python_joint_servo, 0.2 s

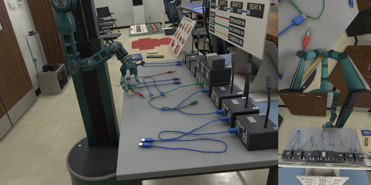R joints -88 -10 126 -17 -81 134, 221 284 50, 69 -2 -72, 34 -87 35, 5, tips 0 -14 151, 1 1 145, -14 8 152. Torso joints 648. Base. Camera 1254 387 508, -90 -5 -43, -1 99 -10
arm.servo_j([-1.543, -0.170, 2.191, -0.303, -1.412, 2.337])
arm.gripper.move(0.005)
arm.move_thumb(0.000, -0.014, 0.151)
arm.move_index(0.001, 0.001, 0.145)
arm.move_middle(-0.014, 0.008, 0.152)
torso.move(0.648)
base.move(0.000, 0.000, 0.000)

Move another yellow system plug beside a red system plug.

arm.servo_j([-1.335, -0.161, 2.171, -0.154, -1.341, 2.114])
arm.gripper.move(0.007)
arm.move_thumb(-0.001, 0.011, 0.135)
arm.move_index(-0.008, -0.004, 0.140)
arm.move_middle(0.015, -0.014, 0.126)
